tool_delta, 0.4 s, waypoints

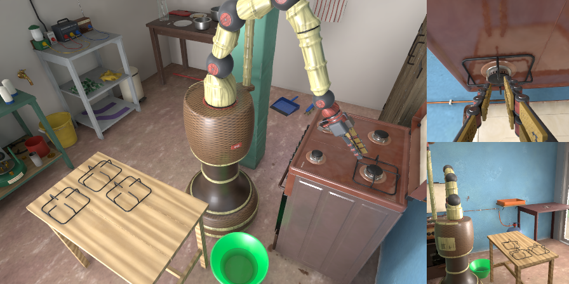R 574 774 789, 58 72 -37, 54 0 84, 24. Base. Camera 1658, -3 66 75, 100 4 0

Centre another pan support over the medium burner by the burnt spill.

R569403422527500529500 B500500500
